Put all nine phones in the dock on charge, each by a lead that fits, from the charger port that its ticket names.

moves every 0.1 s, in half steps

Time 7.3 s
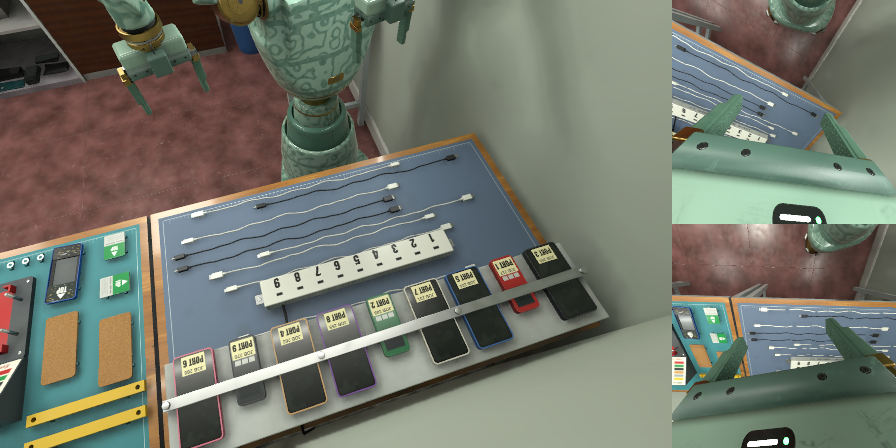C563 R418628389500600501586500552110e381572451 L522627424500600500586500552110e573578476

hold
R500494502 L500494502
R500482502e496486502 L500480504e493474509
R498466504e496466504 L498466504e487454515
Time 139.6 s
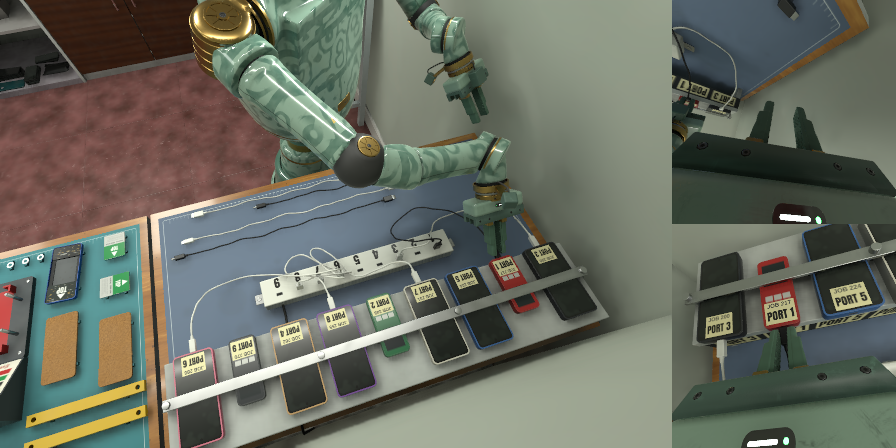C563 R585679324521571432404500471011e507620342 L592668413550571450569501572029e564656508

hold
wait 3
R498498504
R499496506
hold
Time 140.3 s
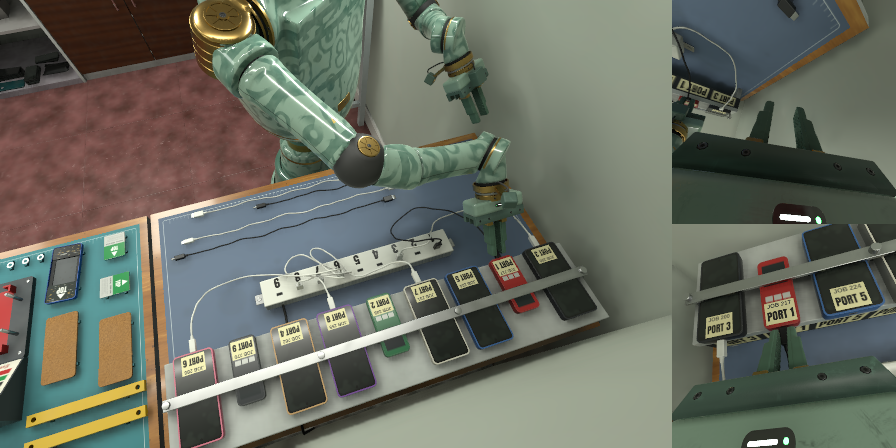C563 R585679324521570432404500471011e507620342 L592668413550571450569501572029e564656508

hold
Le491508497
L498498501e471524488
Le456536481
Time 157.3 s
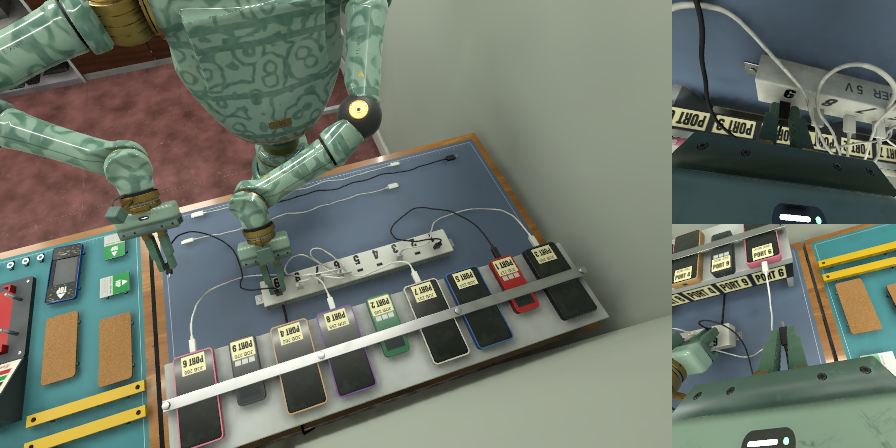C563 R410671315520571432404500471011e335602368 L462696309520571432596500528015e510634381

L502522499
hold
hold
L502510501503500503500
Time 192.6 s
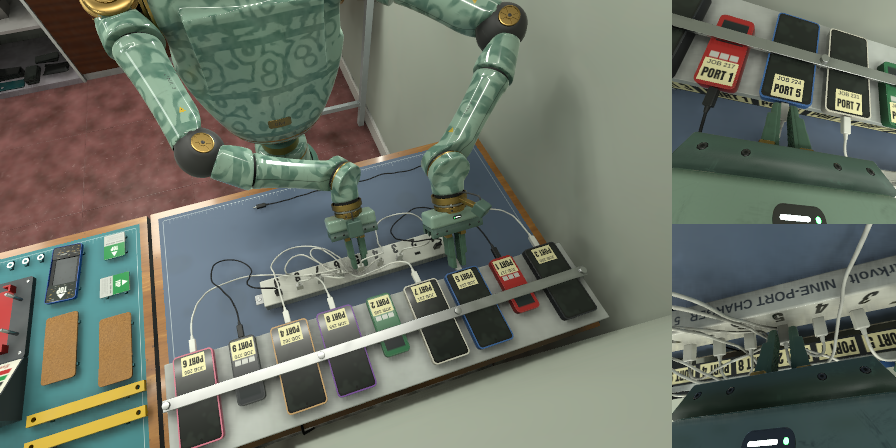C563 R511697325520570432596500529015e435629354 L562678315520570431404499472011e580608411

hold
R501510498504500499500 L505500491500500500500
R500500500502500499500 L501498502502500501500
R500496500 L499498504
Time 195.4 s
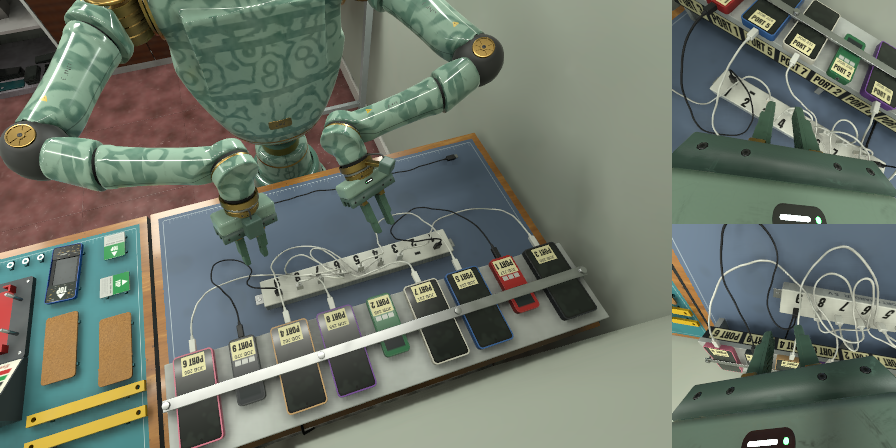C563 R452670318503593464579520558029e379606340 L521669335542571443420499440025e564612392

R440494478509494511500 L466500511500488500500
L489500503
R502500501
hold
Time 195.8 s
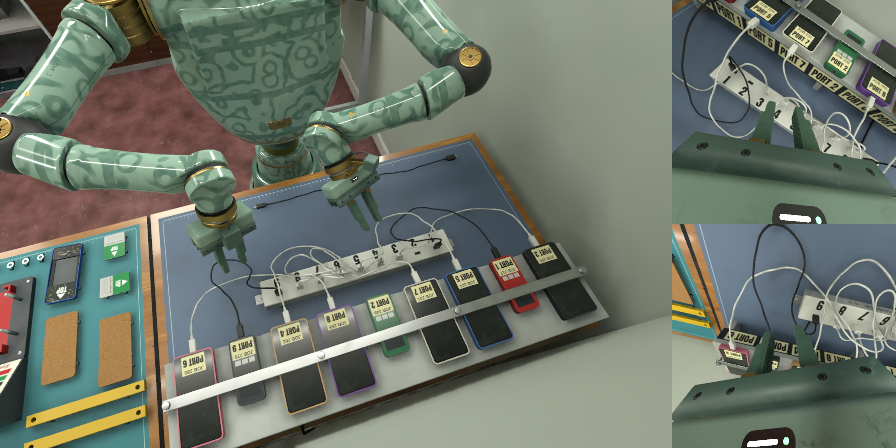C563 R445669315499595468576521561029e374605341 L517669337545571445423499436025e559613389

hold
hold
R498498501 L499498502
hold
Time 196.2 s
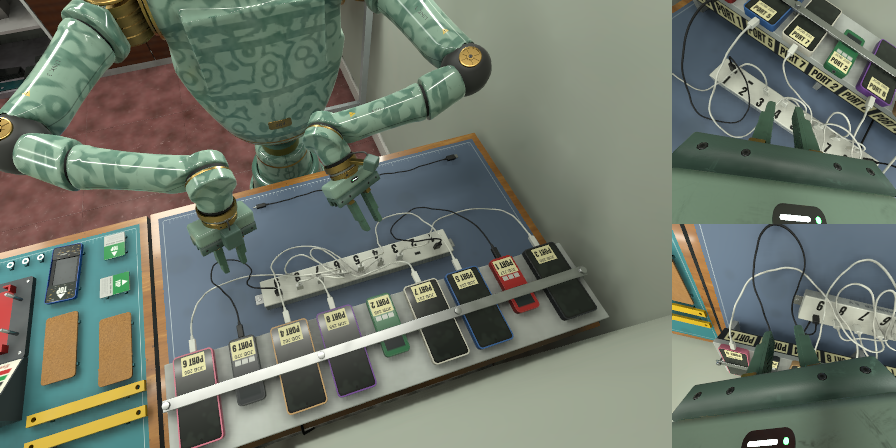C563 R445669315499595467576522561029e374605341 L517669337545571445423499436025e559613389

hold
hold
B500500504
B500500516
B501499533
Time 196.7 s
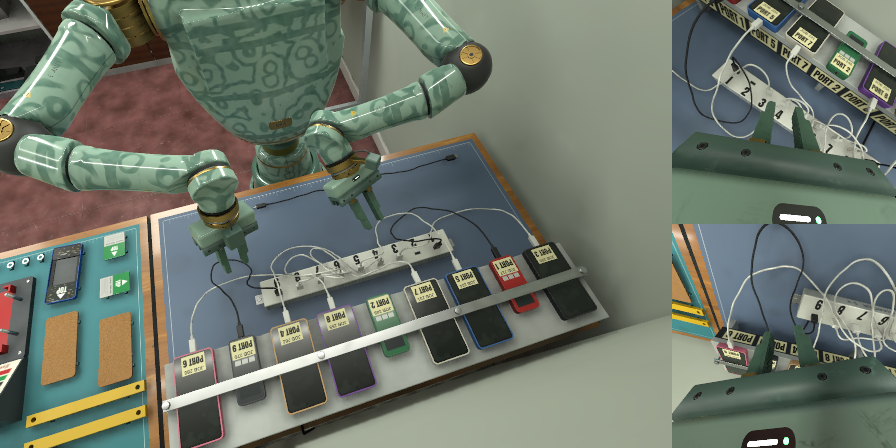C563 R447669315500595467575522563029e376605339 L519669338546571446425499434025e560612391

B501498548
B501498559
B501498565
B501498565
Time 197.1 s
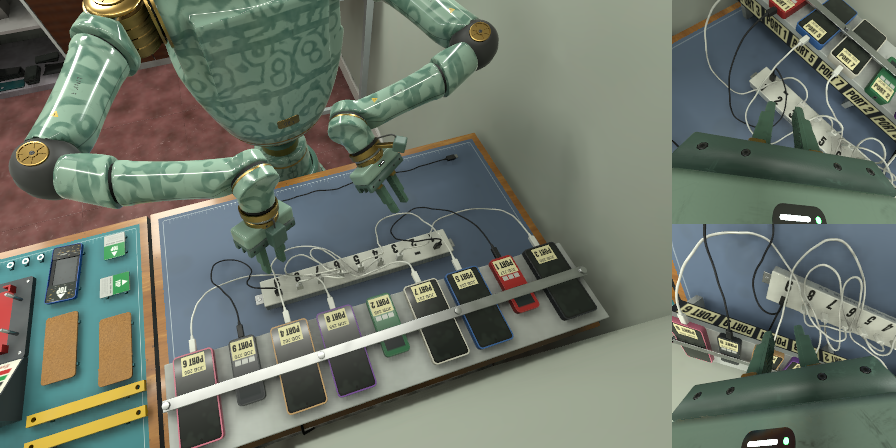C563 R469669316505595468563522575029e394605327 L535669350554571455437499423025e567612409

B501499560
B501499550
B501499535
B500499518
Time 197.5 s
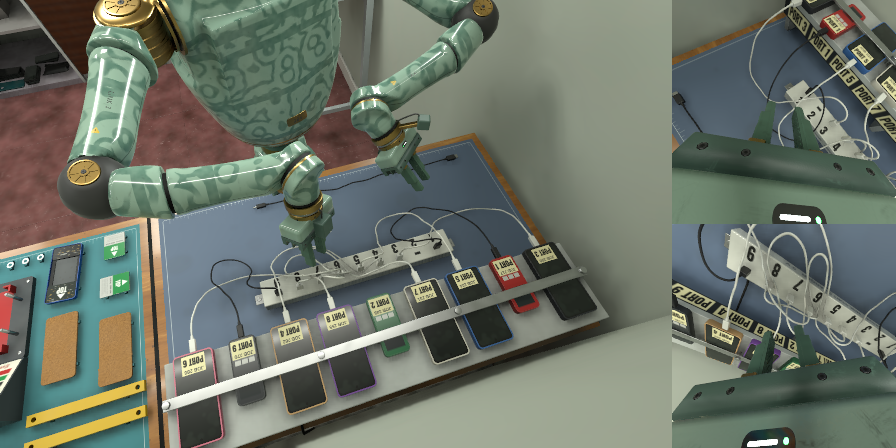C563 R488669319510595469551522583029e413605319 L549669364560571464449499414025e571612427

hold
hold
hold
hold
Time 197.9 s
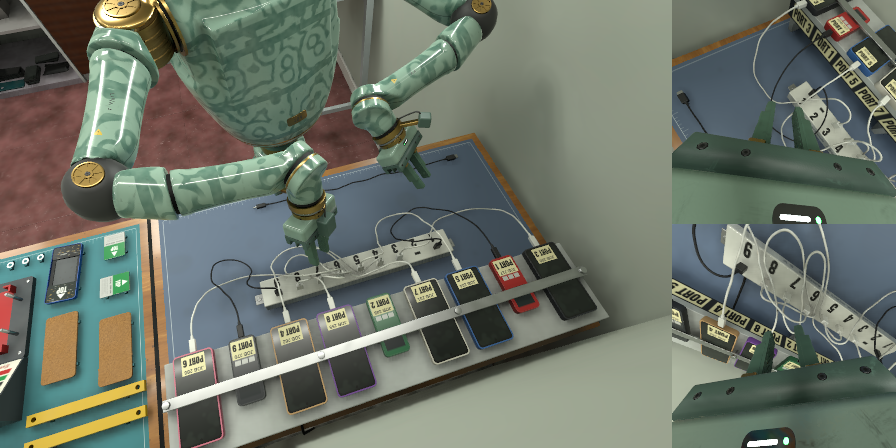C563 R488669319510595469550522584029e413605319 L549669364561571464450499413025e571612428

R484508528503494510500 L512506521500492500507
R468514553507488520500 L521514543500486500500
R465516561510484527500 L525518551500480500500
R464516558511484528500 L526518549500478500500
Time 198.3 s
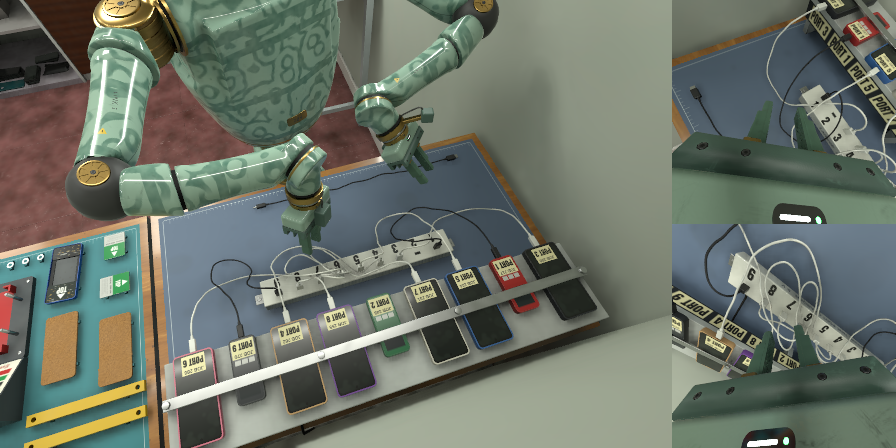C563 R483672328500596474541524588029e416604319 L553672372564571470459499409032e573613431

R467516555511484528500 L525518546501476498500
R467516555510484530500 L525516546501476498500
R465516557512482531500 L524516545500476500500
R467514558512482531500 L525516546500476500500
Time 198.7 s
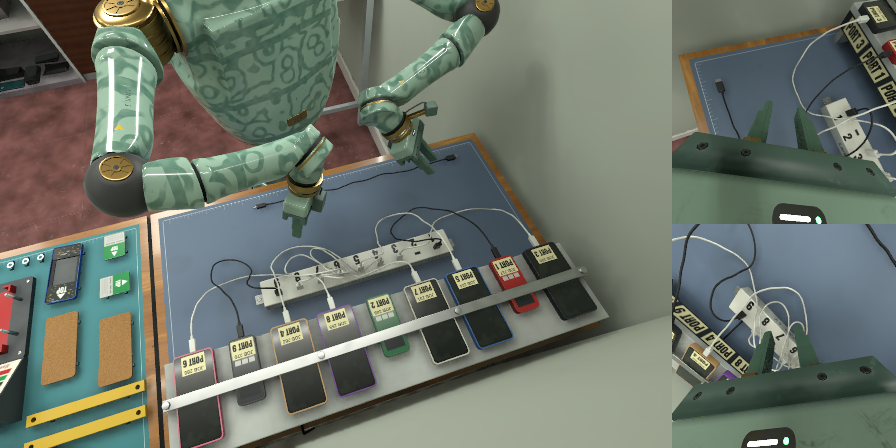C563 R475676340482596480523524594029e423603320 L558676382568571482475499403032e574614435

R467514558511484528500 L525516546501476498500
R467516555511484528500 L523516547503476500500
R464516555512484531500 L522516544500476500500
R467516555512482531500 L522518544500476500500
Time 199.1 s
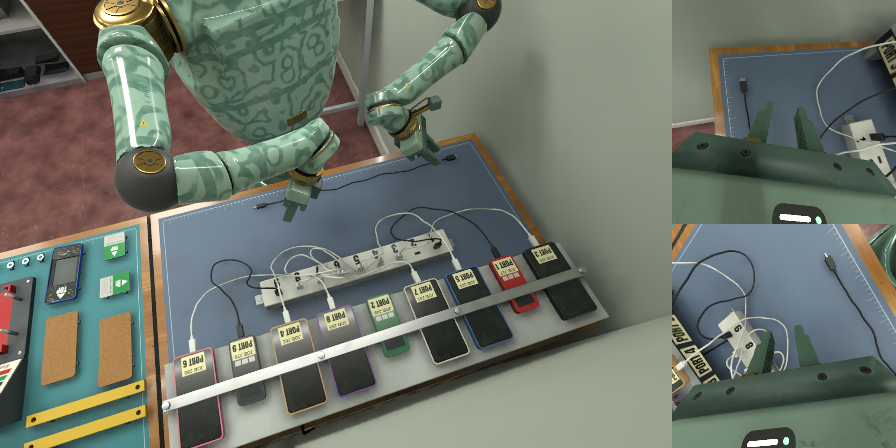C563 R468679352463591484506519598029e433603322 L564680391570571495493499400032e576614439

R467516555510482530500 L523522542500476500500
R468518553511484528500e544524521 L522526541500478500500
R469522552511484528500e543532522 L519530539503480500500
R470530547511484528500 L517532535503480500500
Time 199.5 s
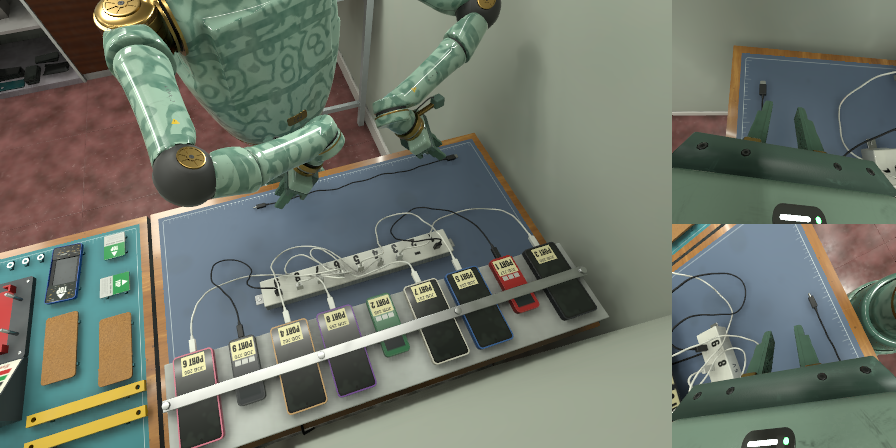C563 R461683363447584485491512599029e443608327 L568685400570571506509499400032e577616442

R473536543510486527500 L516534532500480500500
R477542541509486524500 L515536531500482500500
R477550538507490518500 L514538528500490500500
R478552533504494511500 L511538526500496500500
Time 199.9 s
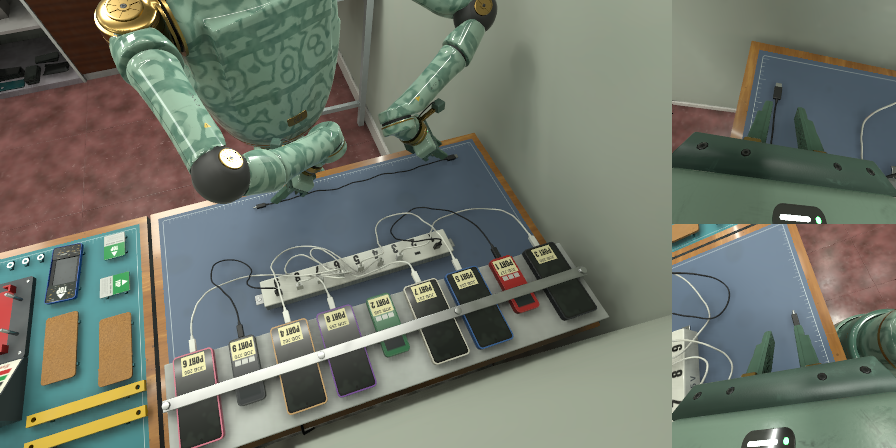C563 R455693373432572484478501598029e451617333 L572694407569571516523500403032e577620445

R487532520 L506522515500498500500
R497510508
R499500502500500500500
hold
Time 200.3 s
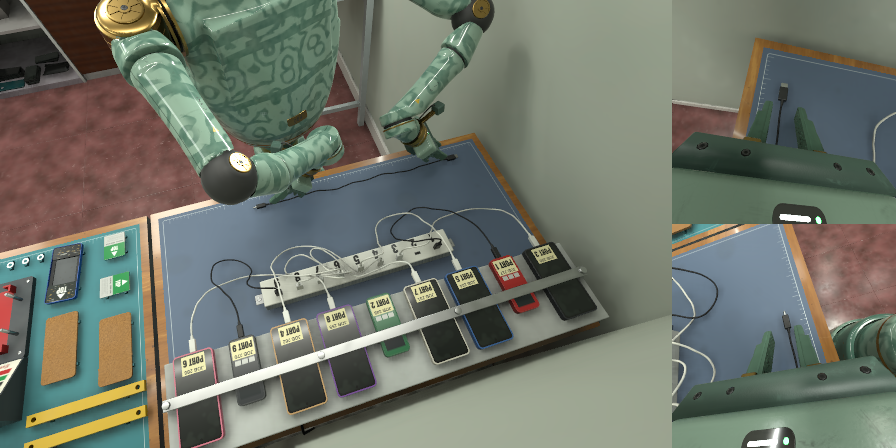C563 R453697375431570483477500597029e452621336 L573697409569571517524500403032e577622447

R497502500500500500490 L502502501500500500491
R483514500500496500500e482518497 L518512506500498500500
R468526496500494500500 L534524511500496500500
R465530497500494500500 L538528513500494500500
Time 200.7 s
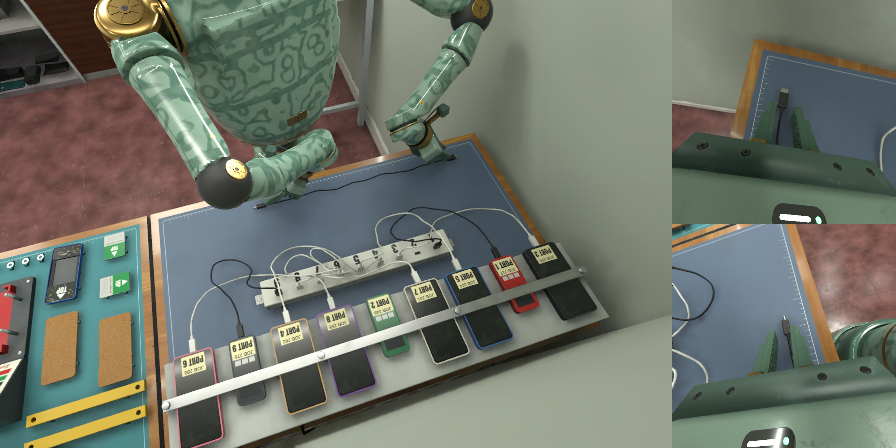C563 R449701375431570482474500597019e449625335 L578700410568571519526500403023e577623449

R470528497500496500500 L534528511
R477524498 L525526506500498500500
R485522496 L516522505
R491518498 L508518503
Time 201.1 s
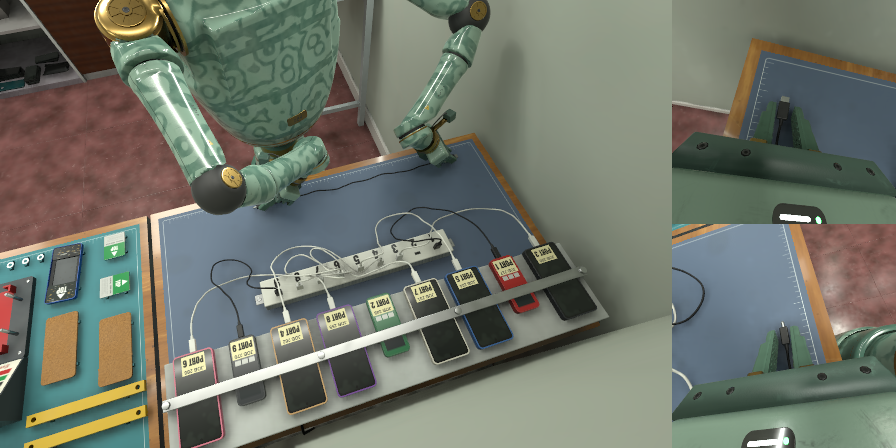C563 R445707374432570481473500596019e446629335 L583706412568571520528500404023e577625451

R497514500 L500516503
R500508500
R500508500 L499508502
hold
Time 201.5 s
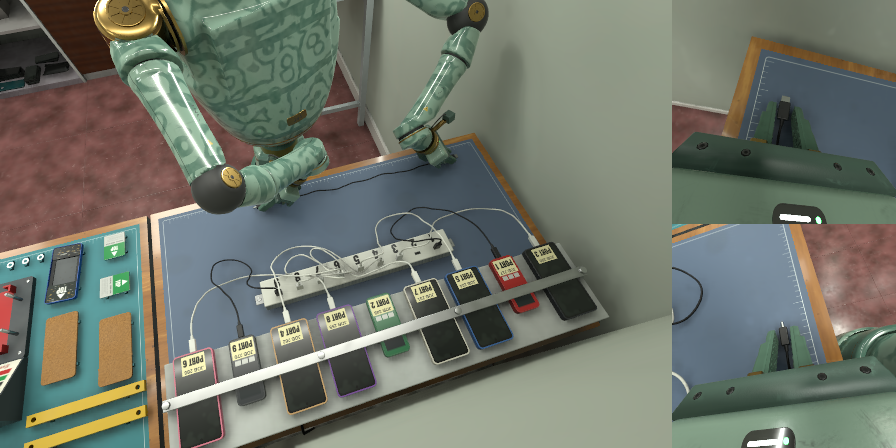C563 R444707374431570481473500596019e445630336 L583707412569570519528500404022e577626451

R500508500500498497500
hold
hold
R500504500 L499504502500500503500
R500502500501500498482 L499502502500500503477
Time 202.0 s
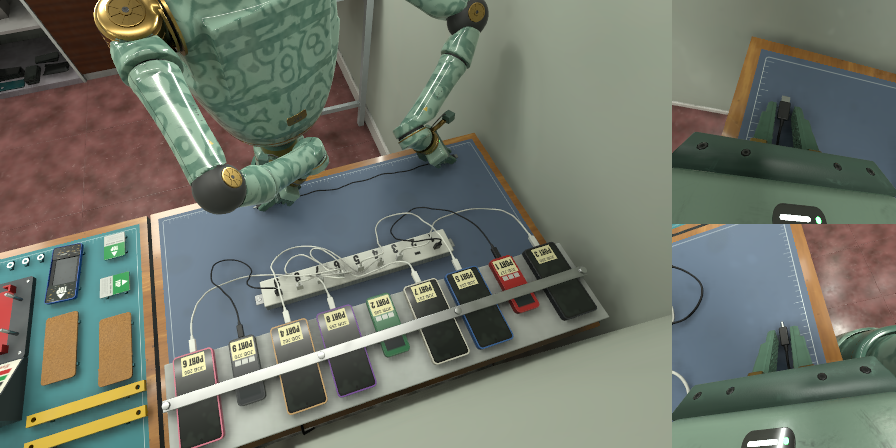C563 R444707374432570480472500596019e446630336 L583707412569570519528499404023e577626451

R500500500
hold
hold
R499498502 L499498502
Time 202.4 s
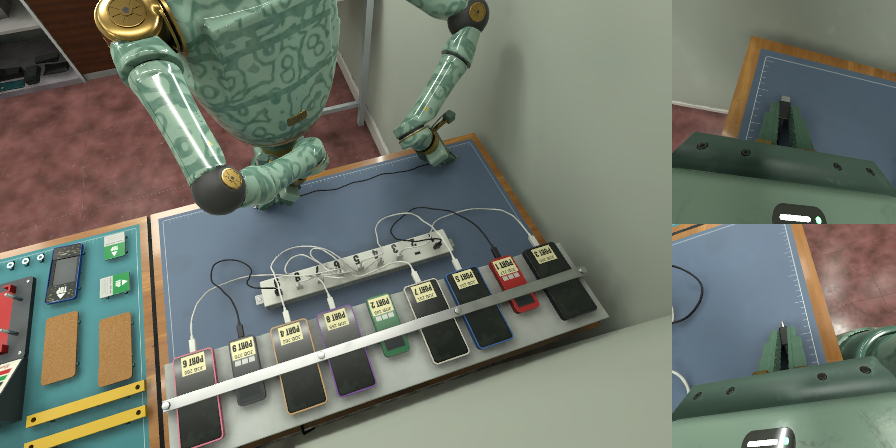C563 R444707374432571480472500596011e445630335 L583707412568571519527500404015e577626451

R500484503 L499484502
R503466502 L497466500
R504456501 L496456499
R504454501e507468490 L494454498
